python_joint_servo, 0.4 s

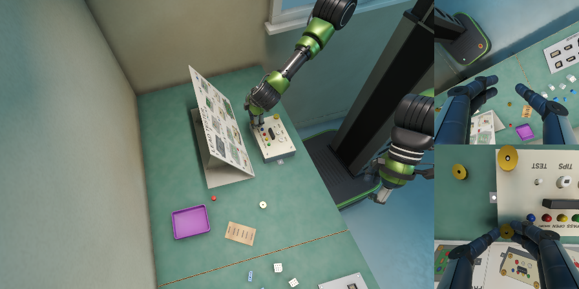R joints -21 15 54 -36 -87 -60, 495 -135 63, 1 1 -100, 3 100 1, 15, tips 0 -18 145, 12 14 146, -12 13 146. L joints 12 -17 124 -24 -75 -143, 389 329 268, 0 0 -100, 65 76 1, 29, tips 0 23 145, 12 -22 147, -12 -23 147. Torso joints 833. Base. Camera 810 423 926, -13 -51 -85, -92 38 -9
right.servo_j([-0.360, 0.264, 0.950, -0.636, -1.519, -1.042])
right.gripper.move(0.015)
right.move_thumb(0.000, -0.018, 0.145)
right.move_index(0.012, 0.014, 0.146)
right.move_middle(-0.012, 0.013, 0.146)
left.servo_j([0.205, -0.294, 2.170, -0.421, -1.307, -2.494])
left.gripper.move(0.029)
left.move_thumb(0.000, 0.023, 0.145)
left.move_index(0.012, -0.022, 0.147)
left.move_middle(-0.012, -0.023, 0.147)
torso.move(0.833)
base.move(0.000, 0.000, 0.000)

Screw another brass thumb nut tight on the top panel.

right.servo_j([-0.245, 0.461, 0.645, -0.149, -1.784, -0.206])
right.gripper.move(0.000)
right.move_thumb(0.000, -0.002, 0.139)
right.move_index(0.012, 0.004, 0.142)
right.move_middle(-0.012, 0.001, 0.141)
left.servo_j([0.206, -0.294, 2.171, -0.420, -1.307, -2.495])
left.move_middle(-0.012, -0.022, 0.147)
